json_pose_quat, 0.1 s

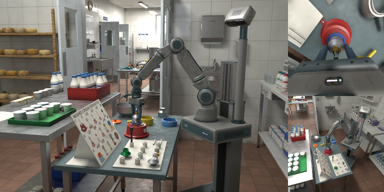R 463 -226 140, -1 0 -100, 25 -97 0, 57. Base. Camera 1249 1441 609, -44 -88 -18, -89 45 0
{"arm": {"position": [0.463, -0.226, 0.140], "rotation": [0.000, -0.992, -0.127, 0.004], "gripper": 0.057}, "base": [0.000, 0.000, 0.000]}

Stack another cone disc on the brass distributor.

{"arm": {"gripper": 0.074}}
